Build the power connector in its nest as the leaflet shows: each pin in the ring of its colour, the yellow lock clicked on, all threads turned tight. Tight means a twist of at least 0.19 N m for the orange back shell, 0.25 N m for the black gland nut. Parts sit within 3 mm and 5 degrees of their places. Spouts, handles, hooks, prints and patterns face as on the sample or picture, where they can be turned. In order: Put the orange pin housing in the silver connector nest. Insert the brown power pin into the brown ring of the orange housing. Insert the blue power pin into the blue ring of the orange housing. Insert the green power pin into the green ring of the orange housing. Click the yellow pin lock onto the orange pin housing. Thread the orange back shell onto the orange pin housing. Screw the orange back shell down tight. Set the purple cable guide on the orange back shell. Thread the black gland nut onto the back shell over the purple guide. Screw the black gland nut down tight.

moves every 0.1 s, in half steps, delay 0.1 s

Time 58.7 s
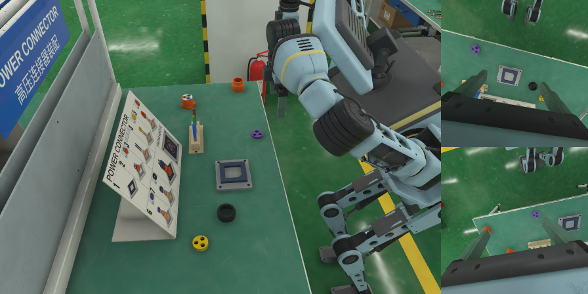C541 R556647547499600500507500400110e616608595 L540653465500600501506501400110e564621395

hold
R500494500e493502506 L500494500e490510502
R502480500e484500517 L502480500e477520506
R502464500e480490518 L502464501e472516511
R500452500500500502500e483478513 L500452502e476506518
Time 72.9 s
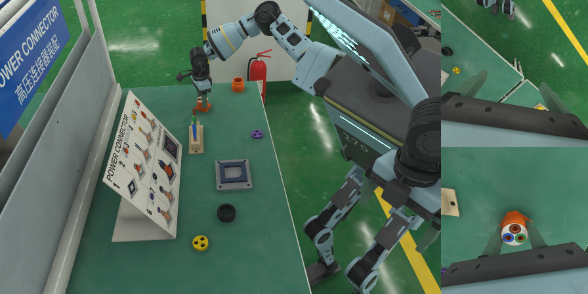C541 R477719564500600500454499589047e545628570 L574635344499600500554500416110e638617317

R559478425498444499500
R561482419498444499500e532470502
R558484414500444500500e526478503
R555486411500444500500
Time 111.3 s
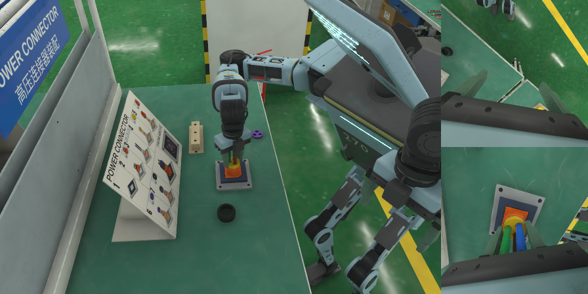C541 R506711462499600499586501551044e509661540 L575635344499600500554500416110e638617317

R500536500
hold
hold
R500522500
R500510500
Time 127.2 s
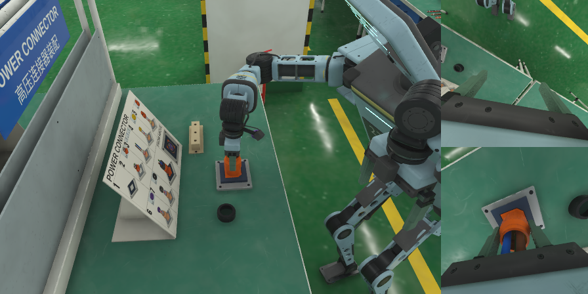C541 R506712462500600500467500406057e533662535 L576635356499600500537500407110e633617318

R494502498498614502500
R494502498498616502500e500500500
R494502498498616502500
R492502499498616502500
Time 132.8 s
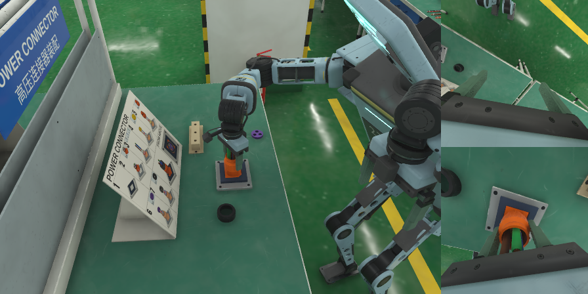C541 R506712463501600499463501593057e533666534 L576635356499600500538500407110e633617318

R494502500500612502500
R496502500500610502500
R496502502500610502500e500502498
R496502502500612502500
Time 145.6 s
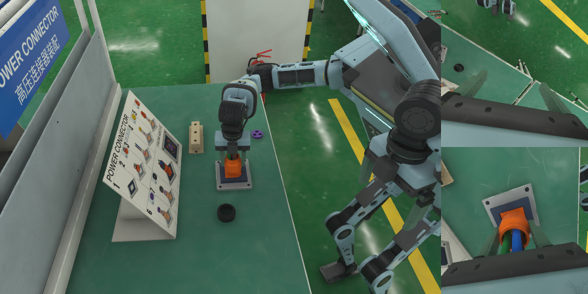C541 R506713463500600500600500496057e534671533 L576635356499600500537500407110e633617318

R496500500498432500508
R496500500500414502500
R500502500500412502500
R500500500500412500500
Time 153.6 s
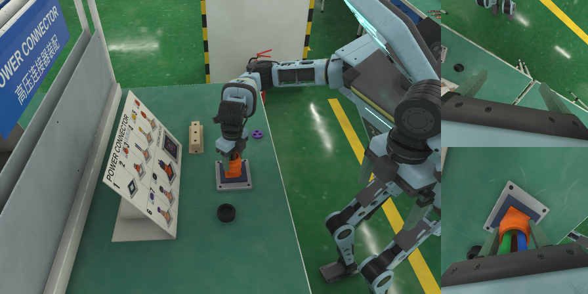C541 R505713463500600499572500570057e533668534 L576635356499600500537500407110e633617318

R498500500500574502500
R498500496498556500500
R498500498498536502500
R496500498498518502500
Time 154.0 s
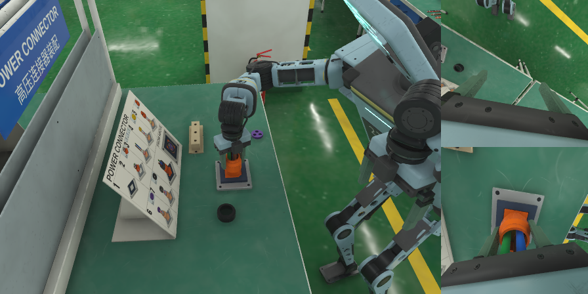C541 R506714463500600500593500536057e534669534 L576635356499600500537500407110e633617318

hold
hold
R496500498500542502500
R496500498500574502500
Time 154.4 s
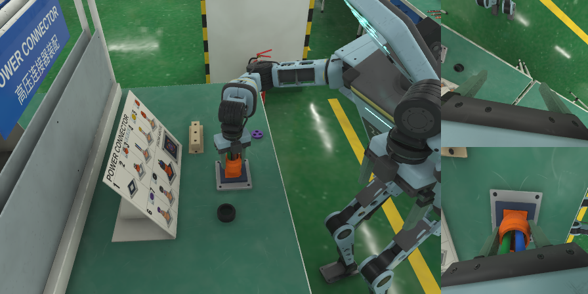C541 R505714463500600499595500530057e534669534 L576635356499600500537500407110e633617318

R496500498498564502500
R496500500498540502500
hold
hold
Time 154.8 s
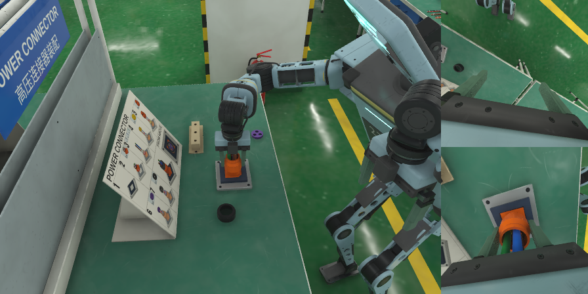C541 R506714463500600499600500496057e534670534 L576635356499600500538500407110e633617318

R496500500500472502510
R496500500500434502508
R498500500500418500500
R500500500500416500500
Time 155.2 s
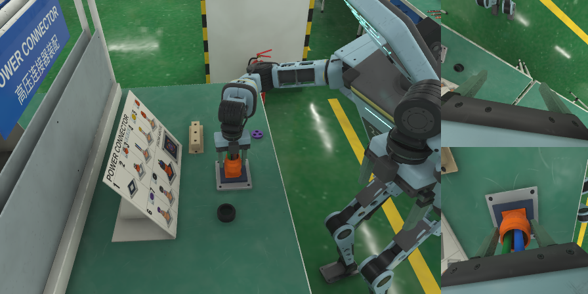C541 R505714463500600499596501526065e534670534 L576635356499600500537500407110e633617318

R500500500500412500500e498486502
R500500500500422500473
R500498500500480500500
R498500500500540502500
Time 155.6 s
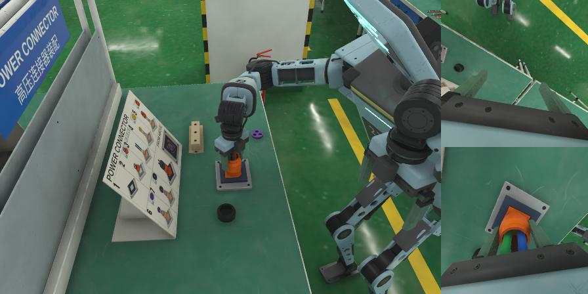C541 R505713463500600499568501573057e533668534 L576635356499600500537500407110e633617318

R498500500500570502500
R498500498500574500500
R498498496498556500500
R498498498498536502500
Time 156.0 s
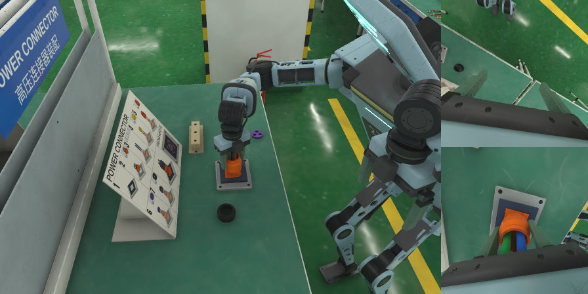C541 R505714463500600500592500539058e534669534 L576635356499600500537500407110e633617318

R496500498500518502500
hold
hold
R498500498498542502500
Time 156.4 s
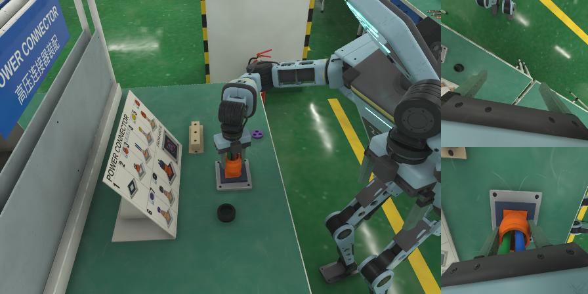C541 R505714463500600500595500531056e534669534 L576635356499600500537500407110e633617318

R498500498498574502500
R496500500500566502500
R496498500500540502500
hold
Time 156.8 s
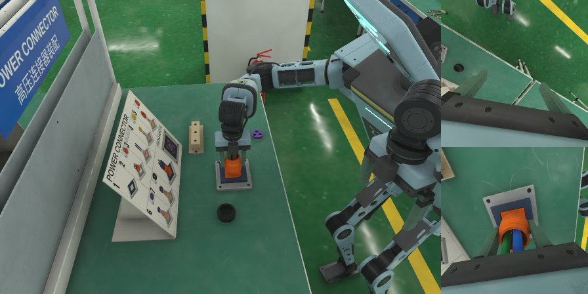C541 R506714463500600500600500497058e534671534 L576635356499600500537500407110e633617318

hold
R496500500500472500510
R496500500500434500508
R498500498500416500500e498488504
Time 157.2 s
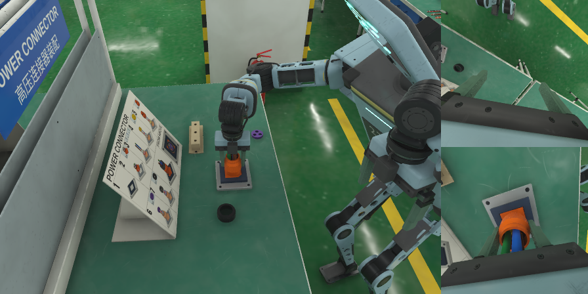C541 R505714463500600500600500510066e534670533 L576635356499600500537500407110e633617318

R500500500500414500500
R500498500500412500500
R500498500500422500471
R500500500500478500500
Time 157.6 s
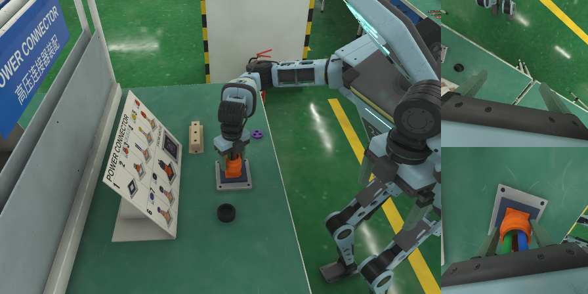C541 R505713463500600500574500567058e533668534 L576635356499600500537500407110e633617318

R498502500498538502500
R498502500500570502500
R498500500500574500500
R498500496498556500500
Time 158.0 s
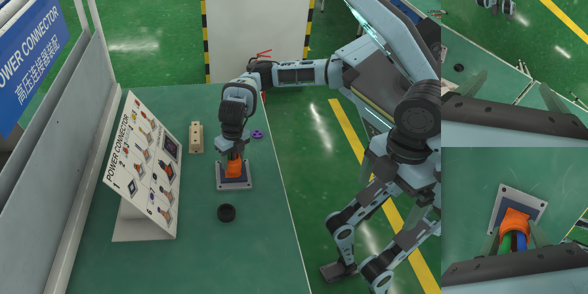C541 R505713463500600500587500549058e533669534 L576635356499600500537500407110e633617318

R498500498498536502500
hold
R496500500500510500500
hold
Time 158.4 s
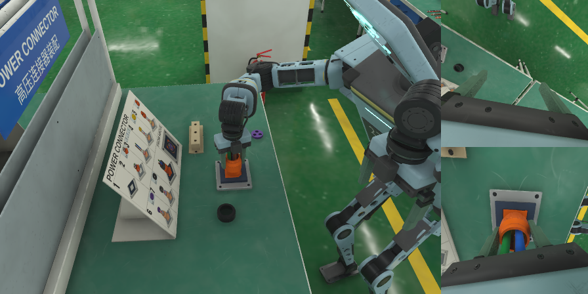C541 R506713463500600499595500531056e534670534 L576635356499600500537500407110e633617318

hold
R498500498500542502500
R498500498500574502500e500500500
R496500496498564502500
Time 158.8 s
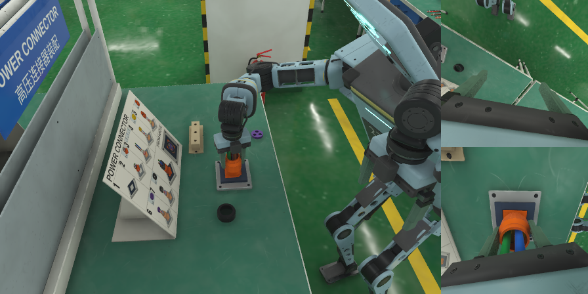C541 R506713463500600500599500515057e534670534 L576635356499600500537500407110e633617318

R496500500498540502500
R496500500500520502500
hold
hold
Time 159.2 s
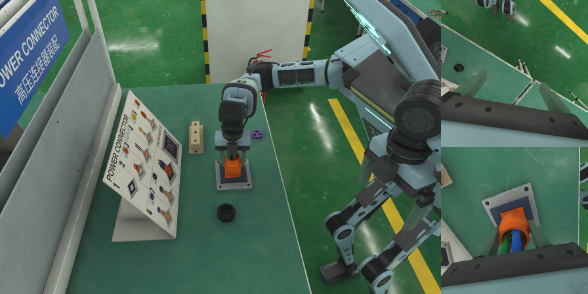C541 R506713463500600499600500493057e534670534 L576635356499600500537500407110e633617318

R496500500500468500510
R496500500500430500508
R498500500500412500500
R500500500500410500500
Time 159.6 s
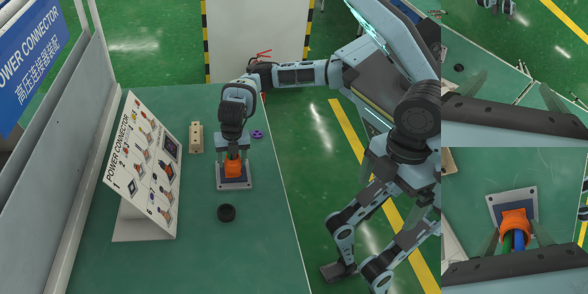C541 R505713463500600499597500526067e533669534 L576635356499600500537500407110e633617318

R502500500500410500500
R500500500500422500466
R500500500500478500500
R496500500498538502500e500496502
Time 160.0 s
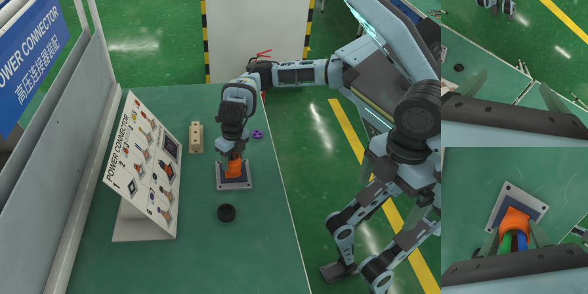C541 R506713463500600500567500575057e533669534 L576635356499600500537500407110e633617318

R498500500500570502500
R498500500500574502500
R498500496498556500500
R498500498498536500500
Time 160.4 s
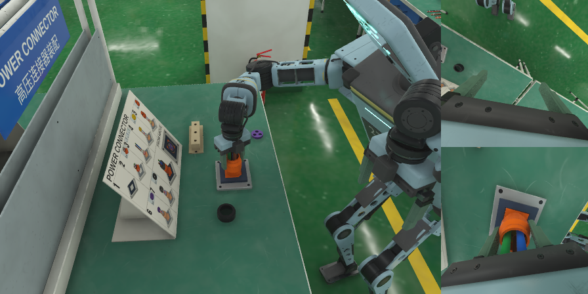C541 R505713463500600500591500541058e533669534 L576635356499600500537500407110e633617318

R496500498498520502500
hold
hold
R496500498500544502500
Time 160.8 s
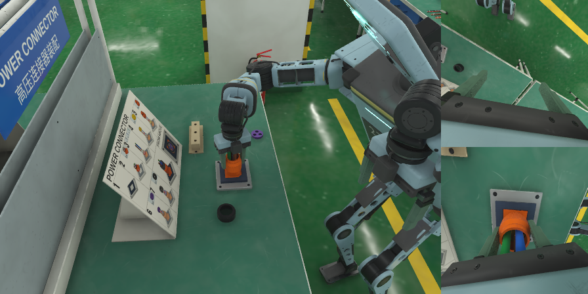C541 R506713463500600499594500533057e533669534 L576635356499600500537500407110e633617318

R496500498500574502500
R496500498498564502500
R496500500498540502500
hold
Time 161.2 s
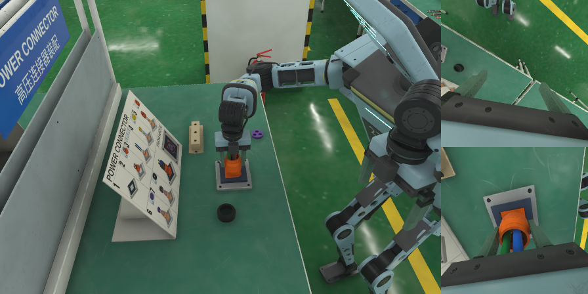C541 R506714463500600499600500499058e534670534 L576635356499600500537500407110e633617318

R496500500500510500500
hold
hold
R496500500500470502510
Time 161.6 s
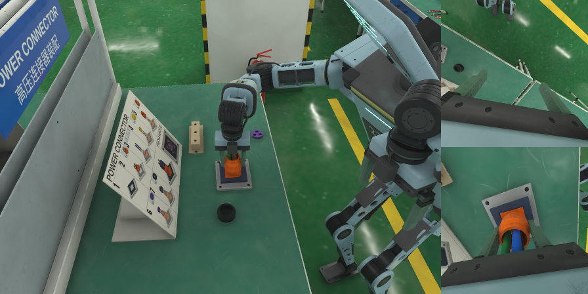C541 R506714463500600499600500495057e534670534 L576635356499600500537500407110e633617318

R496500500500434502508
R500500500500416500500
R500500500500414500500
R500500500500412500500e498486502
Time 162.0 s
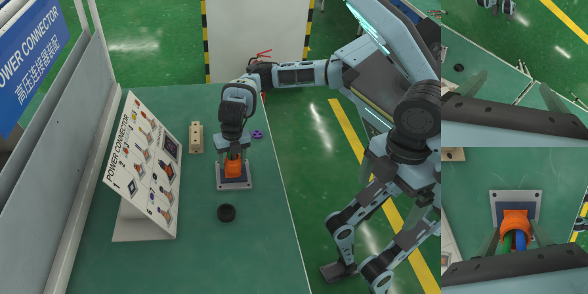C541 R505713463500600499591501542065e534669534 L576635356499600500537500407110e633617318

R500500500500422500465
R500498500500478500500
R498500500500538502500
R498500500500570500500
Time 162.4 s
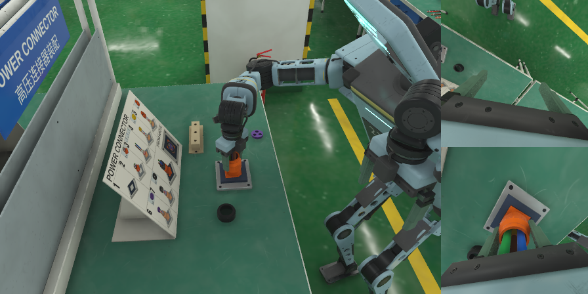C541 R505713463500600499572501569057e533668534 L576635356499600500537500407110e633617318

R498500500500574500500
R498500498498556502500
R498500498498536502500
hold
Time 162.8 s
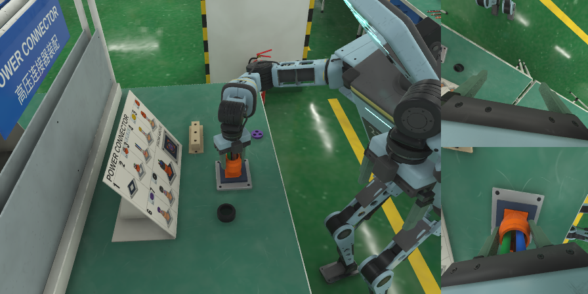C541 R505714463500600499593500536057e534669534 L576635356499600500537500407110e633617318

hold
R496500498500506502510
R496500498500506502508
hold
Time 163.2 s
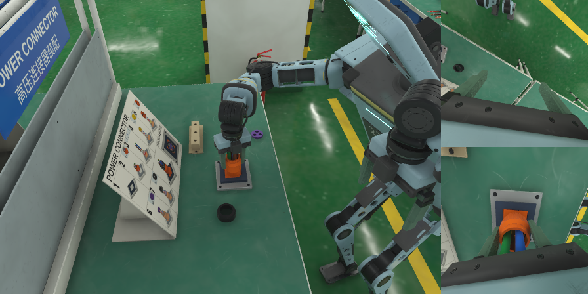C541 R505713463500600499595501532065e533669534 L576635356499600500537500407110e633617318

hold
R502498500
R502486500
R500470500
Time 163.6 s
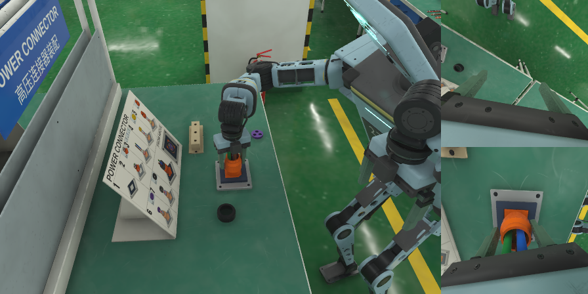C541 R505713463499600499595501530065e533669534 L576635356499600500537500407110e633617318

R500446500
R500426500e490454495
R500416500e490434499
R502418504500498500506e494430502
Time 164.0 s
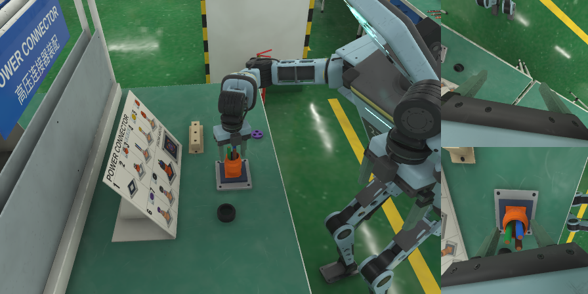C541 R505700463499600499595501530065e532660533 L576635356499600500537500407110e633617318

R508434525500484498500e506434527
R514456549500466498500e517454545
R524484576500442498500e531482571
R531504595500426500500
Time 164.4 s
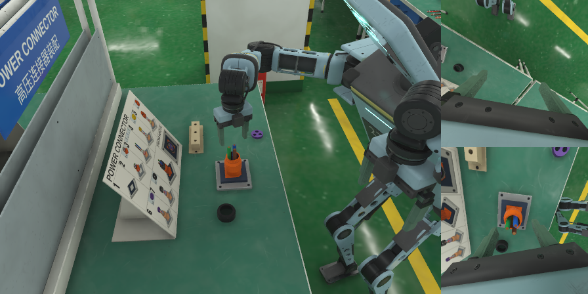C541 R507688470500600499588501547071e535650543 L576635355499600500537500407110e633617318

R536522603500418500500
R540530601500416498500
R545538596500416498500
R549544592500416500500
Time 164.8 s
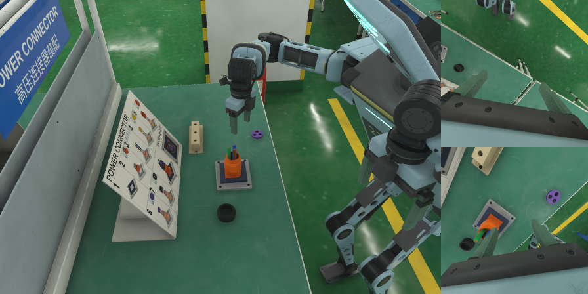C541 R515693491500600499546501589071e549653563 L576635356499600500537500407110e633617318

R553550588500416500500
R552554580500418498500
R549562572500416498500
R544564559498420500500
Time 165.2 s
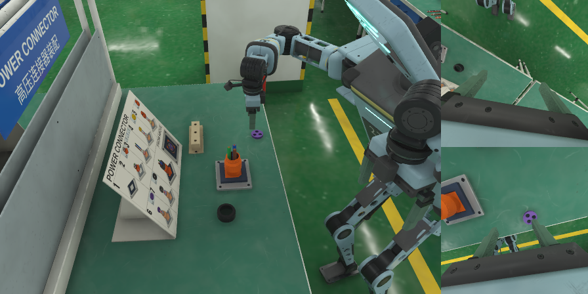C541 R526704510500600499486501599071e567653578 L576635356499600500537501407110e633617318

R529552538498438500500
R514538521500456500500
R504520506500478500500
hold
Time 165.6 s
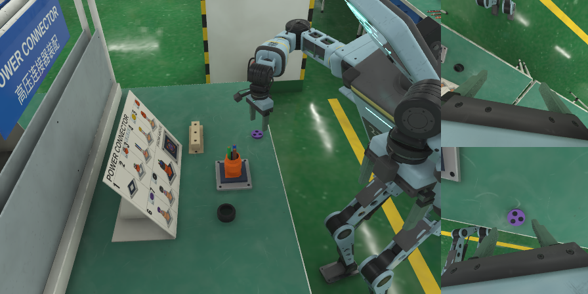C541 R532714517500600499447501585071e574651582 L576635356499600500538500407110e633617318

hold
R500500500
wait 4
R498510500
R498524502
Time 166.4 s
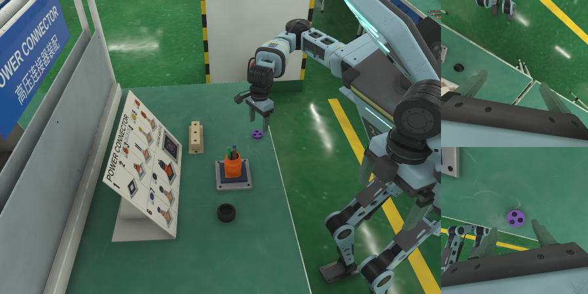C541 R531714517500600499446501584071e574652582 L576635356499600500537500407110e633617318

R496542502
R494550502
R496540502
R498526502500500500460
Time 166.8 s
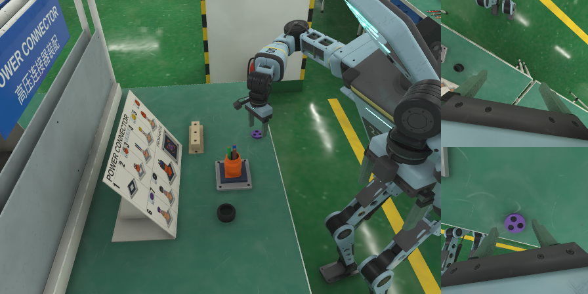C541 R531723517500600499446501584071e572653581 L576635356499600500537500407110e633617318

R498514500500500500460
R500506500500500500460
R500502500500500500460
R500500500500500500490
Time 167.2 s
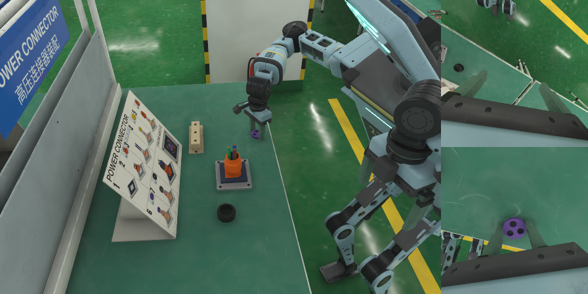C541 R530726518500600499446501584045e572653581 L576635356499600500537500407110e633617318

R500500500500500500490
R500500500500500500490
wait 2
R500488496500504500500
R499472488500510500500
R496450468500516500500
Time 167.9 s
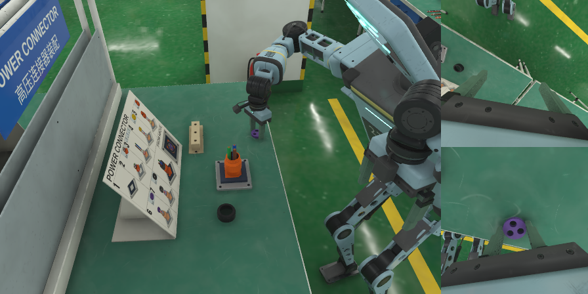C541 R530723517500600499449501586045e572653581 L576635356499600500537500407110e633617318

R494436449502520500500
R491432433502522500500
R490436423500522500500
R486440417500524500500e426502444
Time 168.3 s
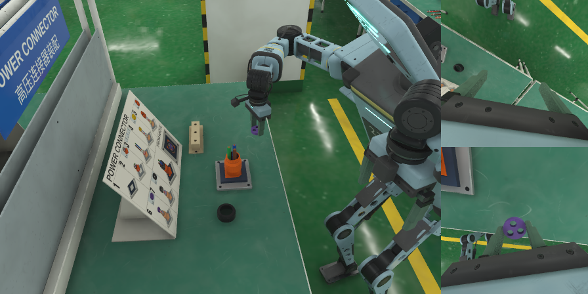C541 R529709503500600499464501593045e561656574 L576635356499600500537500407110e633617318

R482446416502524500500
R476448416502522500500
R472450416500522500500
R468454415500522502500
